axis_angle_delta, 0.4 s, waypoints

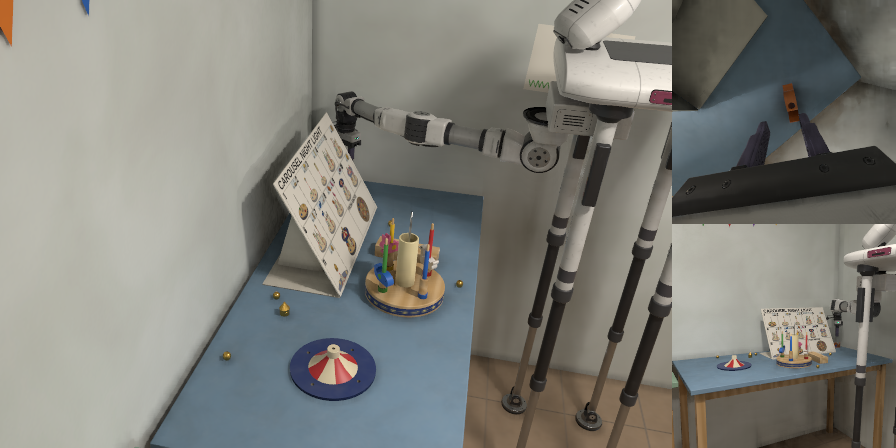R 871 -300 909, -1 0 -100, 84 -55 -1, 42. Base. Camera 436 1800 1912, 18 -84 -51, -97 -23 3

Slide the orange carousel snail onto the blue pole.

position: 1.3 -0.3 -2.4; rotation: -0.63 -0.77 0.09 0.8
base: 0.0 0.0 0.0
